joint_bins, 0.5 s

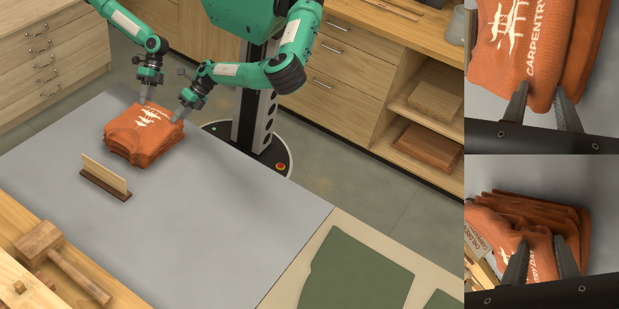R joints 68 45 -101 128 -159 66 4, 506 -106 87, 60 25 -76, -79 -1 -62, 32. L joints 92 24 -127 125 24 -65 33, 504 43 88, 61 -22 -77, -78 -1 -62, 32. Torso joints 675. Base. Camera 1526 918 1304, -59 -37 -72, -59 80 8

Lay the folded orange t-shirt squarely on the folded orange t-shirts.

142 131 130 146 158 140 128 84 139 131 136 146 153 125 126 84 127 128 128 128
